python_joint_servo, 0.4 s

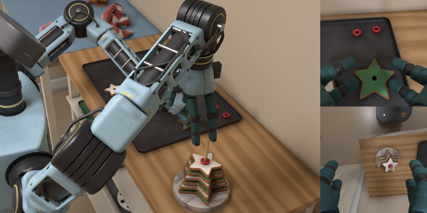R joints -17 145 50 75 140 -115 -60, 398 -258 370, 0 0 -100, 0 100 0, 112, tips 19 -66 131, 19 66 131, -19 66 131, -19 -66 131. L joints 119 29 -127 106 -126 54 5, 609 113 49, 74 0 -67, 0 -100 0, 48, tips 19 32 116, 19 -32 116, -19 -32 115, -19 32 115. Torso joints 552. Base. Camera 73 -852 912, 31 73 -61, 93 -37 4
right.servo_j([-0.294, 2.532, 0.866, 1.305, 2.452, -2.011, -1.048])
right.gripper.move(0.112)
right.move_thumb(0.019, -0.066, 0.131)
right.move_index(0.019, 0.066, 0.131)
right.move_middle(-0.019, 0.066, 0.131)
right.move_ring(-0.019, -0.066, 0.131)
left.servo_j([2.070, 0.508, -2.219, 1.852, -2.196, 0.940, 0.085])
left.gripper.move(0.048)
left.move_thumb(0.019, 0.032, 0.116)
left.move_index(0.019, -0.032, 0.116)
left.move_middle(-0.019, -0.032, 0.115)
left.move_ring(-0.019, 0.032, 0.115)
torso.move(0.552)
base.move(0.000, 0.000, 0.000)

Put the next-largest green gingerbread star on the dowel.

left.servo_j([2.069, 0.502, -2.217, 1.848, -2.194, 0.942, 0.086])
